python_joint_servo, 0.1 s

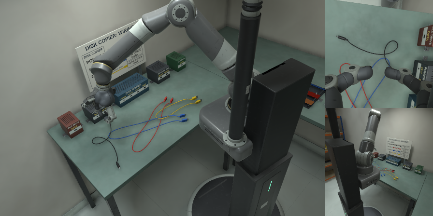R joints -31 37 26 94 -26 49 34, 453 503 191, 4 21 -98, 97 21 9, 21, tips 0 -23 157, 30 123 159, 0 21 161, -30 125 157. Torso joints 841. Base. Camera -544 704 1082, 66 -35 -67, -53 -84 -9
arm.servo_j([-0.536, 0.644, 0.446, 1.636, -0.462, 0.847, 0.597])
arm.gripper.move(0.021)
arm.move_thumb(0.000, -0.023, 0.157)
arm.move_index(0.030, 0.123, 0.159)
arm.move_middle(0.000, 0.021, 0.161)
arm.move_ring(-0.030, 0.125, 0.157)
torso.move(0.841)
base.move(0.000, 0.000, 0.000)

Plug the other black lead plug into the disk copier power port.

arm.servo_j([-0.665, 0.631, 0.347, 1.632, -0.438, 0.875, 0.904])
arm.move_thumb(0.000, -0.023, 0.158)
arm.move_index(0.030, 0.125, 0.157)
arm.move_middle(0.000, 0.020, 0.160)
